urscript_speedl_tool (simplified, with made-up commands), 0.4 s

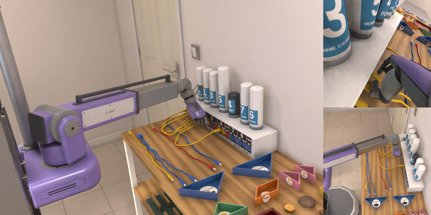R 135 735 1510, 8 94 34, 43 27 -86, 3, tips 17 30 105, 18 64 105, 7 32 71, -8 28 66, -18 31 57. Base. Camera 767, -4 38 92, 99 11 0

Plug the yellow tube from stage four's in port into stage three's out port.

speedl(in_tool([-0.028, 0.000, -0.002, -0.25, -0.09, 0.02]), a=5)
rq_move(242)
set_thumb([0.000, 0.007, -0.003])
set_index([0.000, 0.000, 0.000])
set_middle([-0.001, 0.006, 0.023])
set_ring([-0.002, 0.007, 0.018])
set_little([0.000, 0.004, 0.023])
set_base([0.000, 0.000, 0.000])
